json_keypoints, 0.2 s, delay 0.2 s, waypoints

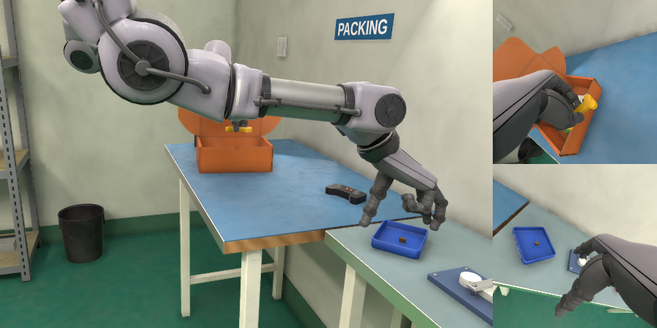R 622 -28 104, 0 0 -100, 100 0 0, 96, tips 15 -12 123, 26 105 124, 5 106 125, -11 40 66, -27 37 60. L 378 517 158, 1 0 -100, -54 -84 0, 9, tips 15 -32 125, 21 -58 125, 5 -55 126, -12 -43 56, -28 -40 51. Base. Camera 303 -623 377, 8 96 -28, 100 -8 4
{"right": {"points": [622.0, -28.4, 224.1, 563.9, -28.3, 104.1, 679.9, -28.3, 104.0], "thumb": [15.0, -12.3, 123.0], "index": [25.9, 105.4, 124.4], "middle": [5.0, 106.3, 125.3], "ring": [-11.3, 40.0, 66.3], "little": [-27.0, 37.4, 59.7]}, "left": {"points": [377.4, 517.5, 277.9, 370.0, 504.7, 157.9, 386.0, 529.3, 157.9], "thumb": [15.4, -32.2, 124.6], "index": [21.4, -57.8, 125.0], "middle": [5.0, -55.4, 126.0], "ring": [-11.8, -42.9, 55.8], "little": [-27.7, -40.0, 51.0]}, "base": [0.0, 0.0, 0.000]}

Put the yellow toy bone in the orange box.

{"right": {"points": [622.1, -28.8, 224.0, 564.0, -28.8, 104.0, 680.0, -28.8, 104.0], "thumb": [15.0, -12.0, 123.1], "ring": [-11.1, 40.5, 65.8], "little": [-26.7, 37.4, 59.6]}, "left": {"points": [352.6, 608.7, 245.3, 347.7, 599.7, 125.3, 358.7, 616.9, 125.3], "thumb": [19.0, -61.3, 112.5], "index": [20.4, -44.0, 119.3], "middle": [5.0, -38.2, 116.6], "ring": [-11.6, -42.3, 56.3], "little": [-27.6, -40.4, 51.0]}, "base": [0.1, 0.0, 0.000]}
